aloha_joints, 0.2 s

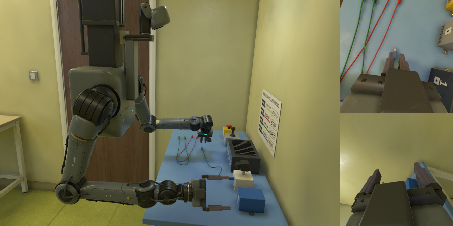R joints -24 -3 -1 121 -6 -5 60, 498 -197 202, 99 10 3, 8 -45 -89, 94. L joints 2 36 7 90 5 -95 83, 425 627 79, -6 57 -82, 99 12 1, 18. Torso joints 462. Base. Camera 388 -1035 720, -11 96 -27, 99 12 2
[0.035, 0.629, 0.120, 1.569, 0.084, -1.661, 1.449, 0.19, -0.426, -0.055, -0.024, 2.116, -0.106, -0.094, 1.050, 1.00, 0.462, 0.000, 0.000, 0.000]

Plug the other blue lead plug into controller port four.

[0.060, 0.660, 0.056, 1.494, 0.109, -1.649, 1.504, 0.19, -0.426, -0.055, -0.024, 2.116, -0.107, -0.094, 1.051, 1.00, 0.462, 0.000, 0.000, 0.000]
